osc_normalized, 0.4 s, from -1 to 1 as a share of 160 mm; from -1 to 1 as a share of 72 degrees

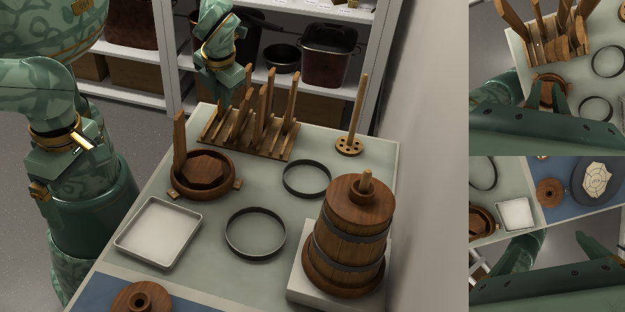R 300 -292 253, -1 0 -100, 0 -100 0, 110. L 371 112 188, -7 22 -97, 91 -38 -15, 21. Base. Camera 713 -643 796, -28 67 -69, 93 38 0

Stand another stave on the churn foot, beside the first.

[0.000, 0.000, 0.000, 0.000, 0.000, 0.000, -1.00, 0.221, 0.097, -0.109, 0.174, 0.052, 0.278, 0.62, 0.000, 0.000, 0.000]
